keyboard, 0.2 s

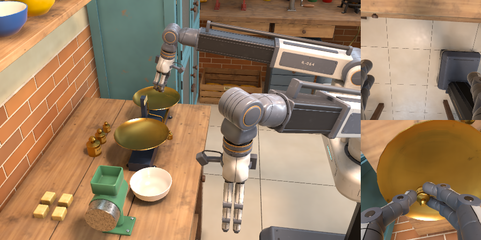R -89 730 1350, -20 97 9, -41 0 -91, 9, tips 0 -13 145, 12 10 146, -12 15 147. L 110 612 591, 0 100 0, 15 0 99, 126, tips 0 75 145, 12 -74 147, -12 -74 147. Camera 896, -1 55 83, 100 1 0

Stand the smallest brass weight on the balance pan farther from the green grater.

R> d3 f17 s1 x9
